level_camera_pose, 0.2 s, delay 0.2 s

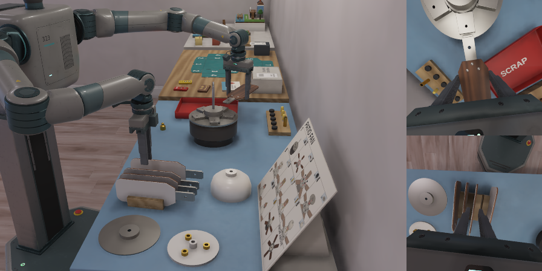R -194 636 1169, 0 100 0, 19 0 98, 25. L 151 635 1769, 2 100 2, -84 0 55, 84. Base. Camera 771, -1 43 90, 100 1 0
R452659542500600500519500598025 L538659692502600502416500555084 B500500500

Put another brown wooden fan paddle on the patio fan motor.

R451659542 L538658692502600503416500555074
